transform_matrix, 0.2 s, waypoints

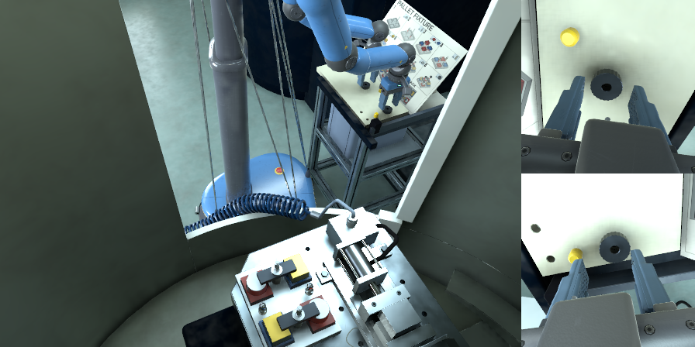R 477 17 208, 0 1 -100, 95 32 1, 50. L 429 177 196, 0 0 -100, -94 -35 0, 51. Base. Camera -68 -1152 1252, 3 63 -78, 100 -5 0
right matrix: -0.316 0.949 0.004 0.477 0.949 0.316 0.005 0.017 0.004 0.005 -1.000 0.208; gripper: 0.050
left matrix: 0.348 -0.937 0.003 0.429 -0.937 -0.348 0.000 0.177 0.001 -0.002 -1.000 0.196; gripper: 0.051
base: 0.000 0.000 0.000

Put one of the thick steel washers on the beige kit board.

right matrix: -0.240 0.971 -0.005 0.454 0.971 0.241 0.006 -0.014 0.007 -0.003 -1.000 0.237; gripper: 0.039
left matrix: 0.365 -0.931 0.002 0.419 -0.931 -0.365 0.000 0.161 0.001 -0.002 -1.000 0.223; gripper: 0.039
